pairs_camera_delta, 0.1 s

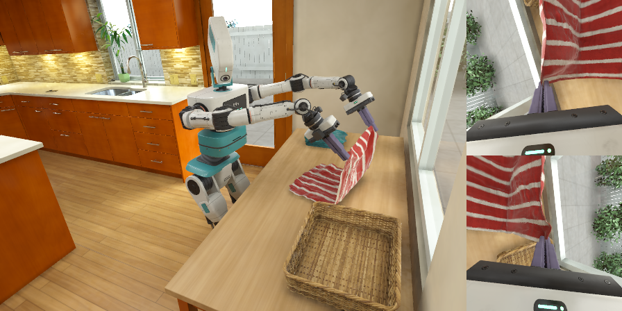R 434 3 1114, 68 73 9, 48 -35 -80, 2. L 658 -121 1338, 46 88 -12, -57 39 72, 2. Base. Camera 1558, -8 -90 -42

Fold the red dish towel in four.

R: position x=-1 y=+0 z=+2 rotation rx=+0.2 ry=-0.1 rz=+0.1 grip=-2 | L: position x=+0 y=+1 z=+2 grip=-2 | base forward=+0 left=+0 turn_left=+0.0
